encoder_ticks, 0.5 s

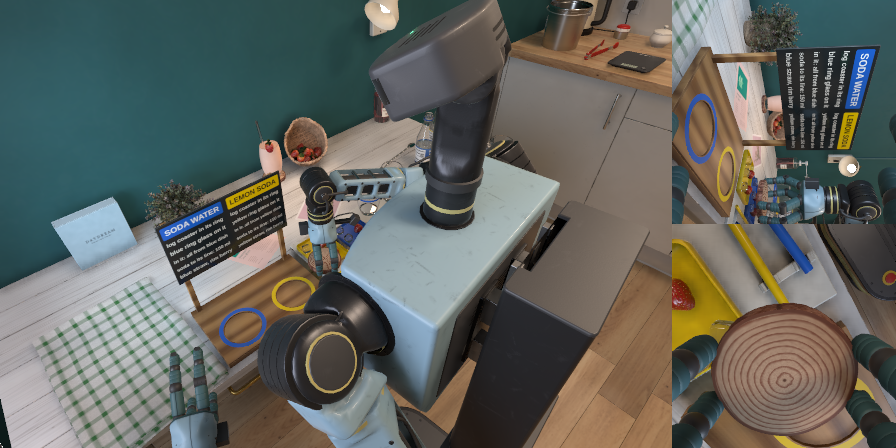R joints 46 33 -61 112 -124 104 103, 402 -105 92, 0 -1 -100, -79 62 0, 72, tips 19 -44 131, 19 44 131, -19 45 131, -19 -44 131. L joints -42 -10 46 129 109 -72 90, 312 309 166, 86 -51 -7, 3 -8 100, 112, tips 19 66 131, 19 -66 131, -19 -66 131, -19 66 131. Torso joints 709. Base. Camera -126 384 823, 53 -54 -65, -73 -68 -4
2568,2422,1358,3319,641,3232,3220,72,19,-44,131,19,44,131,-19,45,131,-19,-44,131,1569,1936,2575,3510,3287,1226,3068,112,19,66,131,19,-66,131,-19,-66,131,-19,66,131,709,0,0,2048

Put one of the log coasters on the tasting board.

2706,2073,1232,2963,628,3170,3186,57,19,-34,131,19,28,130,-19,28,130,-19,-28,130,1569,1937,2576,3510,3288,1225,3067,112,19,66,131,19,-66,131,-19,-66,131,-19,66,131,709,0,0,2048
